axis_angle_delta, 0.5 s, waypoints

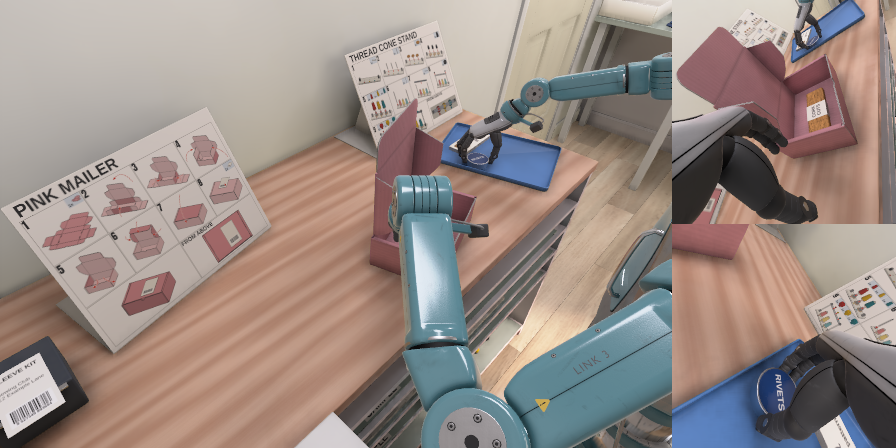R 577 -345 21, 0 0 -100, 84 54 0, 52, tips 15 13 124, 21 80 125, 3 79 125. L 439 212 153, 0 0 -100, -68 73 0, 73, tips 15 -3 124, 21 -90 125, 4 -90 125. Base. Camera 157 703 698, 51 -56 -65, -74 -67 0

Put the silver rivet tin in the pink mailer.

right position: -0.2 0.3 7.5; gripper: 3.7; thumb: 0.2 2.4 -0.4; index: -0.1 -1.8 -0.3; middle: 0.0 -0.7 -0.1
left position: 0.0 0.0 0.0; gripper: 7.2; thumb: 0.0 0.0 0.0; index: 0.0 0.0 0.0; middle: 0.0 0.0 0.0
